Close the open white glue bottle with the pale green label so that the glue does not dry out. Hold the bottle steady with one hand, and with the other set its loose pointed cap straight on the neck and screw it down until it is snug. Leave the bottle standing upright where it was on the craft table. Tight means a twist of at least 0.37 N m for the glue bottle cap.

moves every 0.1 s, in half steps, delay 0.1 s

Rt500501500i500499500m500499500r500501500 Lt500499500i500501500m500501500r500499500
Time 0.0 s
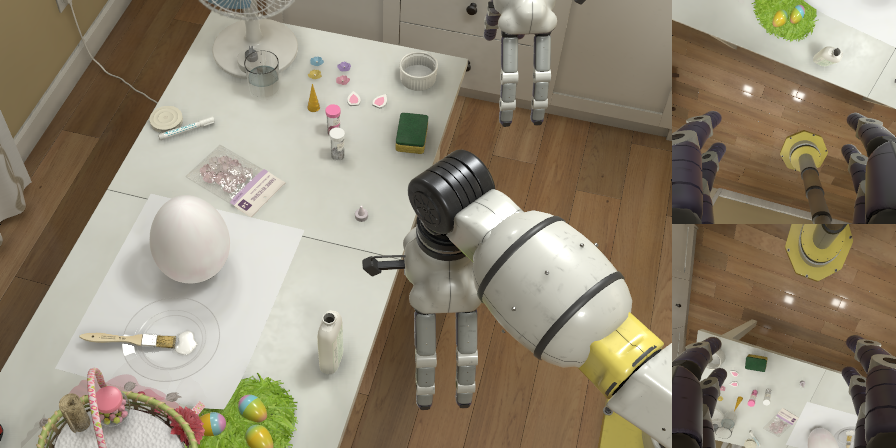C552 R577835600500600500503500400202t529383735i529616735m471616735r471384735e648769692 L530829452500600500497500600202t529617735i529383735m471383735r471617735e610763367

R488508497498490501500t500512500i500488500m500488500r500512500 L501508502506506501500t500488500i500512500m500512500r500488500
R470520489498474504500 L499520506514516502500r500488500
R449538480499456506500t500510499i500489499m500489499r500511499 L499534508526524506500t500490500i500511500m500511500r500489500
R428550473499442508500t500506499i500490499m500490499r500510499 L497546510536532509500t500494500i500511500m500511500r500489500
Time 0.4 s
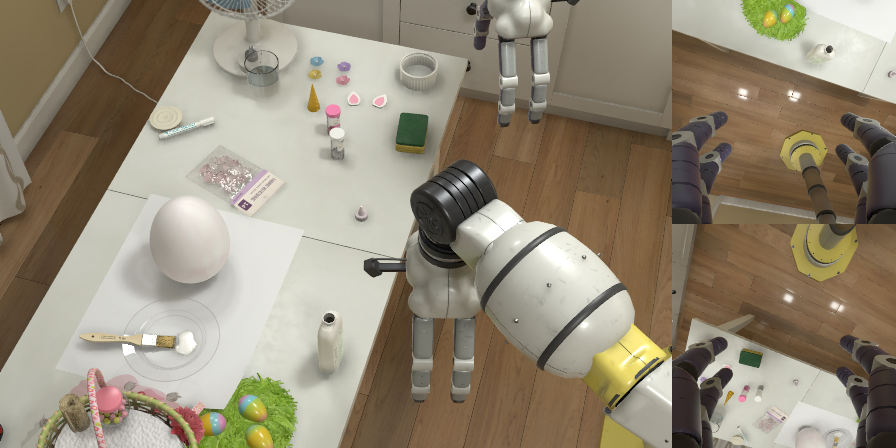C552 R570839598498600499523499403182t529396735i529603735m471603735r471397735e644773690 L530833454499599510508490599183t529604735i529396735m471396735r471604735e612769362

R421556469500432510500t500505500i500489500m500489500r500511500 L497552512541536512500t500495500i500511500m500511500r500489500
R420556471499428513500t500506500i500488500m500488500r500512500 L496552515546534516500t500494500i500511500m500511500r500489500
R423556472501430514500t500508500i500488500m500488500r500512500 L496552515547530518500t500493500i500511500m500511500r500489500
R426554472503428518500t500508500i500488500m500488500r500512500 L496556515550528521500t500492500i500511500m500511500r500489500e555580429
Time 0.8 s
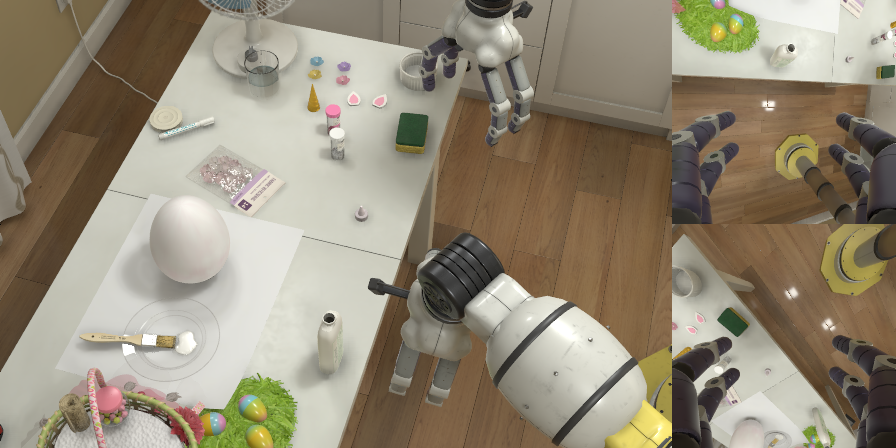C552 R553852591494600495571501429158t529405734i529588734m471588734r471411734e635783682 L529845459495591540537464586160t529596735i529410735m471410735r471590735e620786347

R426552472504430519500t500508500i500488500m500488500r500512500 L492556513549522524500t500492500i500511500m500511500r500489500
R430552474506430518500t500509500i500488500m500488500r500512500e481524477 L493556515550518528500t500491500i500511500m500511500r500489500
R436548477508432519500t500509500i500488500m500488500r500512500e481524477 L493554515548512532500t500491500i500511500m500511500r500489500
R440544479508436519500t500510500i500488500m500488500r500512500e483528480 L492554513546506533500t500491500i500511500m500511500r500488500
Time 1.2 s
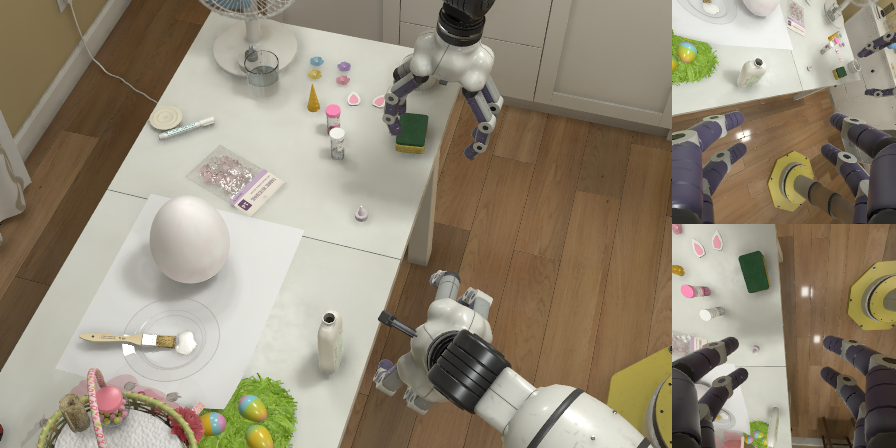C552 R537863585487599494597511478132t529416734i529573734m471573734r471426734e630790675 L527856464488571569558449563134t529584735i529424735m471424735r471576735e631801335

R447540481508442519500t500510500i500488500m500488500r500512500e489520485 L492550513541498532500t500491500i500511500m500512500r500488500e559556455
R456536487509448516500t500510500i500488500m500488500r500512500e492518489 L491546511535492531500t500491500i500512500m500512500r500488500e554546466
R459530488509452516500t500510500i500488500m500488500r500512500 L492540513529490531500t500490500i500510500m500510500r500495500
R463526487508456514500t500511500i500488500m500488500r500512500 L493536510524488527500t500490500i500505500m500505500r500495500
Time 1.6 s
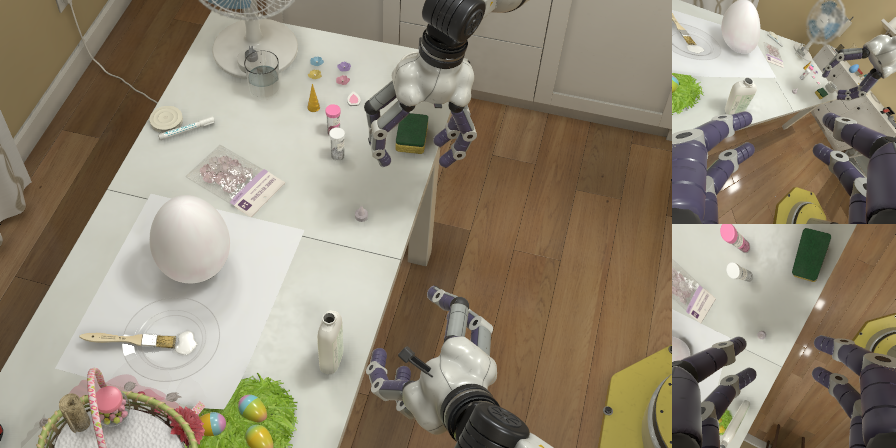C552 R526871582480598493595521521104t529429734i529559734m471559734r471441734e626794671 L524865468473547584569449551108t529572735i529438735m471438735r471563735e641812328

R474522492508466511500t500512500i500488500m500488500r500512500 L493530507516486523500t500489500i500503500m500503500r500496500
R478516494507472510500t500512500i500488500m500488500r500512500 L495524506512486521500t500499500i500502500m500502500r500498500
R481514494506474508500t500512500i500488500m500488500r500512500 L496518508510488517500t500493499i500515498m500514498r500486498
R481516494506474508500t500512500i500488500m500488500r500512500 L494520509509488516500t500499500i500501500m500501500r500498500
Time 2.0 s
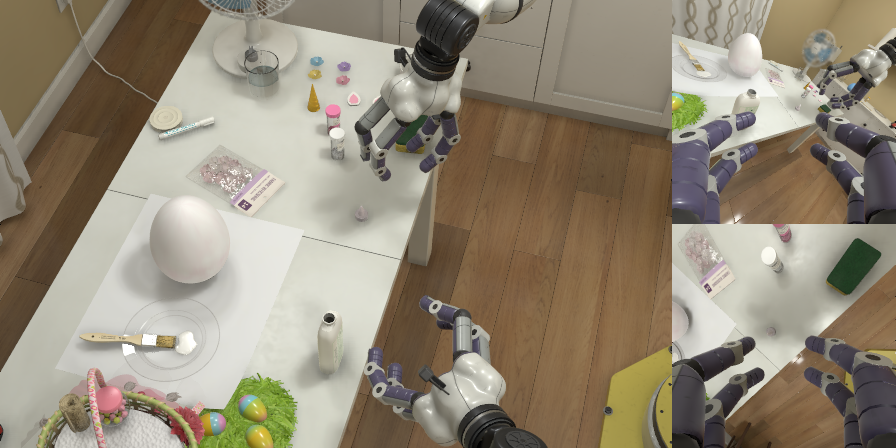C552 R521875580476597493586524546073t529445734i529544734m471544734r471456734e625797668 L522870470459534585572455553094t529564735i529444734m471444734r471557734e646818325

R481516494506476508500t500512500i500495500m500495500r500505500 L494522509509488516500t500488499i500512498m500512498r500487498
R484514494505478506500t500512500i500495500m500495500r500505500 L496518508508486514500t500497500i500493501m500493501r500506501
R486512495506480505500t500512500 L496514505504486512500t500499500
R486512498506480505500t500502500i500494499m500494499r500506499 L495514506501486512500
